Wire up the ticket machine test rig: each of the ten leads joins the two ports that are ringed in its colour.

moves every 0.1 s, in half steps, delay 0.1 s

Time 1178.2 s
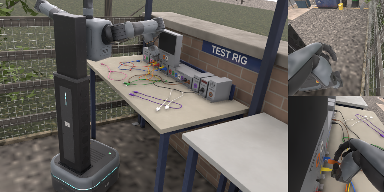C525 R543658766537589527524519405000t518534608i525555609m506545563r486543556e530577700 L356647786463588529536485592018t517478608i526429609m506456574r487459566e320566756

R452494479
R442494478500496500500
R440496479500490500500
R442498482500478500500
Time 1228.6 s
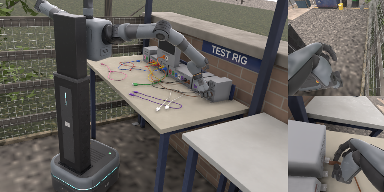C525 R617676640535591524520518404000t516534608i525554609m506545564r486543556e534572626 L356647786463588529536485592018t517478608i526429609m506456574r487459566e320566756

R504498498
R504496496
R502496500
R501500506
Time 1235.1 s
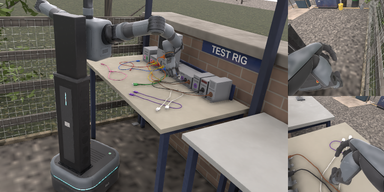C525 R563650662549587495459518411019t517522608i526571609m506544575r487540566e526564618 L356647786463588529536485592018t517478608i526429609m506456574r487459566e320566756

R413486543498536504500
R428490534498532504500
R451492525498524502500
R472496519500518502500
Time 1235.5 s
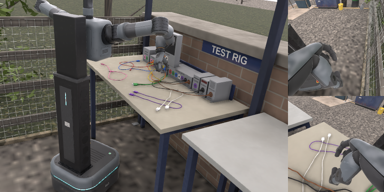C525 R547647669546587483440516422019t517522608i526571609m506544575r487540566e530566623 L356647786463588529536485592018t517478608i526429609m506456574r487459566e320566756

R487500511
R496500502
hold
hold
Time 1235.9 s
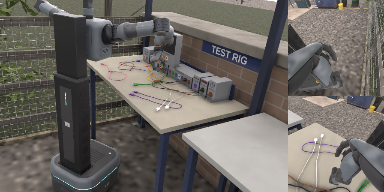C525 R543647671543588479434516427019t517522608i526571609m506544575r487540566e532566626 L356647786463588529536485592018t517478608i526429609m506456574r487459566e320566756

hold
B500500497
B500500491
R500500500 B500500482
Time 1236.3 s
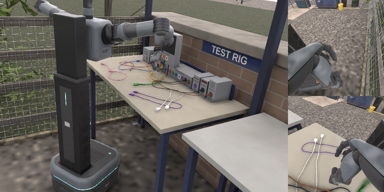C525 R543647670543588479433515427019t517522608i526571609m506544575r487540566e531566625 L357647787463588529537485592018t517478608i526429609m506456574r487459566e321566757

B500500475
L502498500 B500500469
R500500498 B500500463
R500500498 L502500500 B500500457
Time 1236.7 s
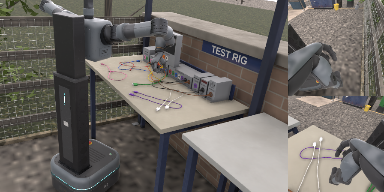C525 R542647658541588475427515434019t517522608i526571609m506544575r487540566e527566614 L368647791466588532545485588018t517478608i526429609m506456574r487459566e329566765

B500500452
B500500447
B500500441
R500500498 B500500436
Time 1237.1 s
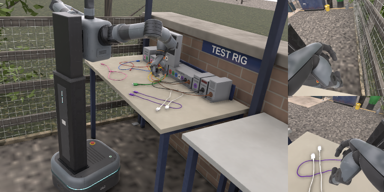C525 R539647637536588469417515446019t517522608i526571609m506544575r487540566e516566596 L389647797471588537559485580018t517478608i526429609m506456574r487459566e346566777

R500500498500502500500 B500500432
B500500429
B500500425
R498500500 L502500500 B500500422
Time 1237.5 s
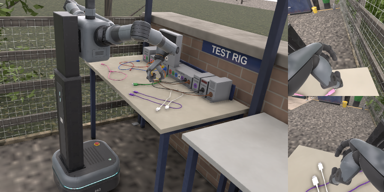C525 R529647611529588461407515466019t517522608i526571609m506544575r487540566e498566575 L417647799480588543574485565018t517478608i526429609m506456574r487459566e371566789

B500500419
B500500417
B500500416
B500500416
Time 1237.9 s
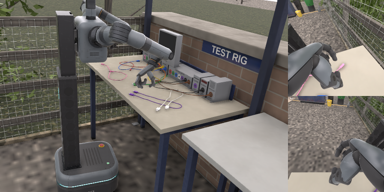C525 R511647584518588455402515491019t517522608i526571609m506544575r487540566e472566557 L449647794491588546588485545018t517478608i526429609m506456574r487459566e402566796

B500500416
B500500416
B500500417
B500500419
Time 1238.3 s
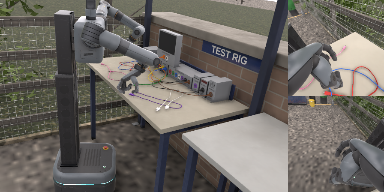C525 R486647562506588452402515516019t517522608i526571609m506544575r487540566e442566546 L479647780503588547597485521018t517478608i526429609m506456574r487459566e434566794

B500500421
B500500423
B500500427
B500500431
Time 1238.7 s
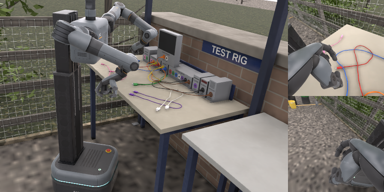C525 R462647549496588452408515536019t517522608i526571609m506544575r487540566e419566542 L501647764513588545599485500018t517478608i526429609m506456574r487459566e457566788

B500500435
B500500439
L498500502 B500500445
B500500451
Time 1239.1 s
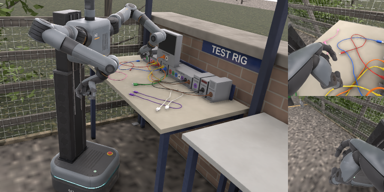C525 R437647541487588454417515553019t517522608i526571609m506544575r487540566e393566544 L518647745521588542597485481018t517478608i526429609m506456574r487459566e480566777

B500500456
B500500462
R502500500 B500500468
B500500475
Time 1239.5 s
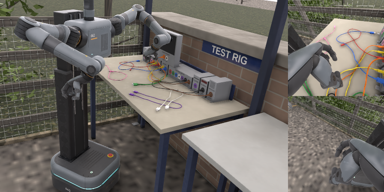C525 R419647539481588456425515564019t517522608i526571609m506544575r487540566e373566548 L527647730527588539593485468018t517478608i526429609m506456574r487459566e496566765

B500500481
L500500502 B500500488
R502500500500498500500
hold
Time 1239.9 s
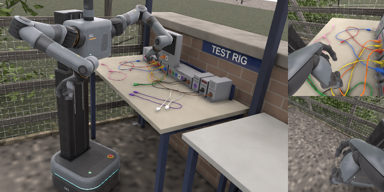C525 R414647539479588457427515567019t517522608i526571609m506544575r487540566e369567550 L529647725529588537592485464018t517478608i526429609m506456574r487459566e500566761

L500500502
hold
hold
hold
L497502492500492500500t500499500i500501500
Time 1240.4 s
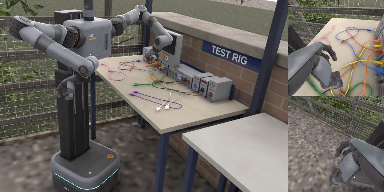C525 R415647539479588457427515566019t517522608i526571609m506544575r487540566e369567550 L529647725529588537592485464018t517478608i526429609m506456574r487459566e499566762

L494502479500482500500t501496499i500503499m500500499r500500499
L492506463500470500500t500499500i500501500m500500501r500501500
L490508449500460500500t500496499i500503499m500500499r500500499
L485510436500454502500t500501500i500500501m500500501r500500501
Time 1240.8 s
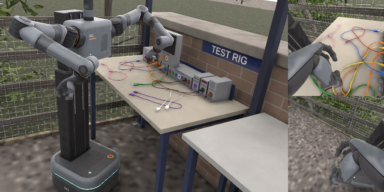C525 R415647539479588457427515566019t517522608i526571609m506544575r487540566e369567550 L527648720522588542597485480015t518475607i526431609m506456575r487460566e505567757

L482514428500450502500
L480516423500450502500
L478516421498450500500i500499500
L478518421498450500500
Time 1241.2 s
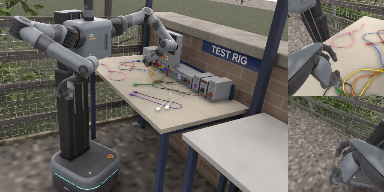C525 R415647539479588457427515566019t517522608i526571609m506544575r487540566e369567550 L523650704504588548598487517016t518476607i526431609m506456575r487460567e514570750

L479520419498452502500
L479522419498452502500e523508472
L479522419498452500500
L478524421498452500500
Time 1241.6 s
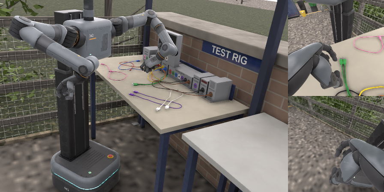C525 R415647539479588457427515566019t517522608i526571609m506544575r487540566e369567550 L518655686486588546585487551016t518476607i526431609m506456575r487460567e519573744

L478528423496450500500
L480530425496450500500
L480534427496450500500
L481540434498450500500
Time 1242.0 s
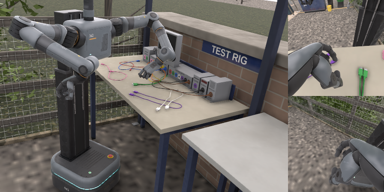C525 R415647539479588457427515566019t517522608i526571609m506544575r487540566e369567550 L512661668470588537560488579016t518476607i526431609m506456575r487460567e522577740

L482546440498454500500
L487552454496462500500
L491554471496470498500
L495546487498482498500
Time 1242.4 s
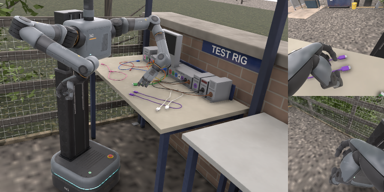C525 R415647539479588457427515566019t517522608i526571609m506544575r487540566e369567550 L509672656459588525533488594016t518476607i526431609m506456575r487460567e524582738

L496536498
L498520500
L500506500
hold
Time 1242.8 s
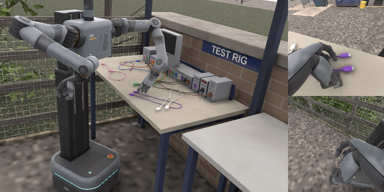C525 R415647539479588457427515566019t517522608i526571609m506544575r487540566e369567550 L508678655459588523528488595016t518476607i526431609m506456575r487460567e525585737

hold
Li500501499
L496502502i500501500
L491502505
L491502505
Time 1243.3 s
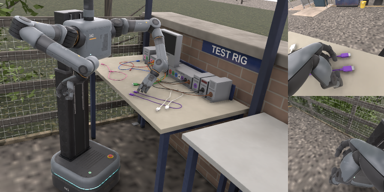C525 R415647539479588457427515566019t517522608i526571609m506544575r487540566e369567550 L508678655459588523528488595016t518476607i526431609m506456575r487460567e525585737

L491502505
L489504505
L489506505
L492506503
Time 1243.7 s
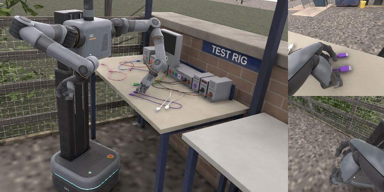C525 R415647539479588457427515566019t517522608i526571609m506544575r487540566e369567550 L506679656459588523528488595016t518476607i526432609m506456575r487460567e524585738

L492504503
L492504503498500500500
L491506505
L491508505
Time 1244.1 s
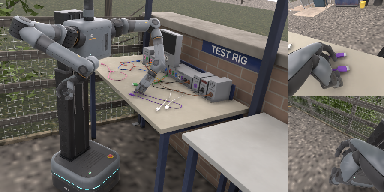C525 R415647539479588457427515566019t517522608i526571609m506544575r487540566e369567550 L504680657459589522528489596016t518476607i526432609m506456575r487460567e524585739

L493508505
L494508503
L494508501
L496508502
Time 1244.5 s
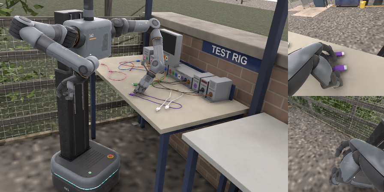C525 R415647539479588457427515566019t517522608i526571609m506544575r487540566e369567550 L502682658459589522528489595016t518476607i526432609m506456575r487460567e524586739

L498508502
L498508502
L500508500
L500510500
